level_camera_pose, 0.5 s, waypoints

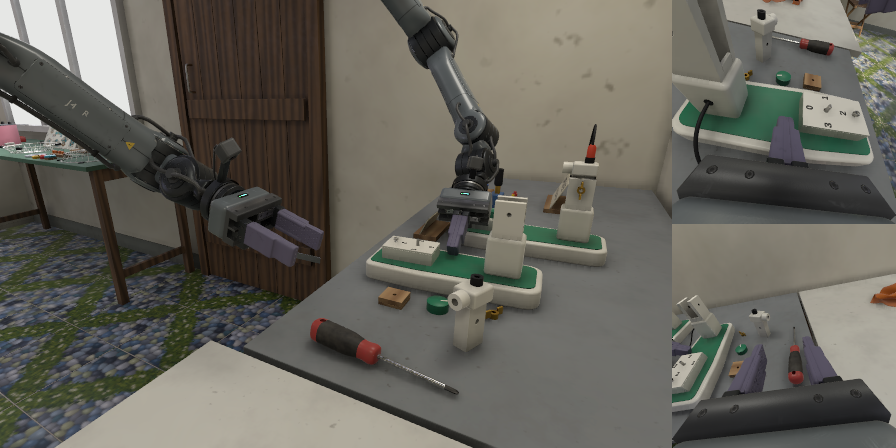R -51 192 485, 83 31 -47, -49 0 -87, 52. L 211 275 673, -39 57 -73, -88 1 47, 0. Base. Camera 1127, -1 32 95, 100 2 0
R487548371583531453451500413052 L553569418461557427412501547000 B500500500

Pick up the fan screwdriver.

R494568365577535446443500418052 L552571419462558428412500547000
